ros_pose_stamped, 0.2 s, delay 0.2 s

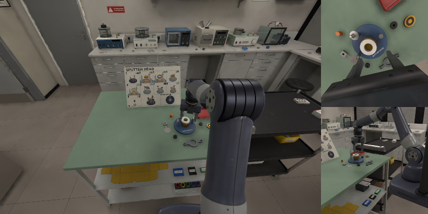R 567 14 107, 0 0 -100, -18 -98 0, 71. Base. Head 3 40. Camera 26 157 649, 76 3 -65, 4 -100 0
pose: {position: {x: 0.5667, y: 0.0142, z: 0.1069}, orientation: {x: 0.996, y: -0.089, z: 0.001, w: 0.001}}
gripper: {position: 0.0711}
base: {forward: 0.0000, left: 0.0000, turn_left: 0.000}
head: {pan: 0.044, tilt: 0.704}

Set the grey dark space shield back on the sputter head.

pose: {position: {x: 0.5144, y: -0.0015, z: 0.0803}, orientation: {x: 0.972, y: 0.237, z: 0.001, w: 0.000}}
